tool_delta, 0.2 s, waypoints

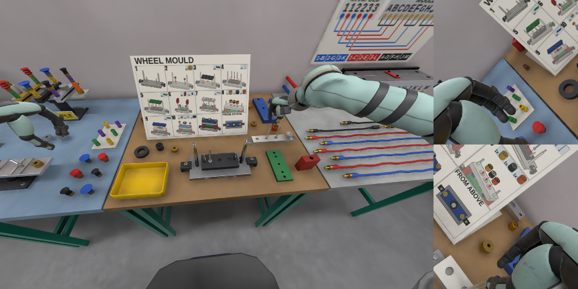R 208 339 403, -1 100 1, -26 -1 96, 6, tips 13 26 105, 13 53 105, 5 37 62. L -363 249 223, 0 100 0, 10 0 -100, 30, tips 13 -18 105, 20 -60 105, 6 -61 106. Base. Head -6 39. Camera 1303, 2 77 64, 100 -2 0

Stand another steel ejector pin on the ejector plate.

R491501519500500500500t500500500i499500500m500500500 L500500500500500500501t500500500i500501500m500500500 B500500500 E501500
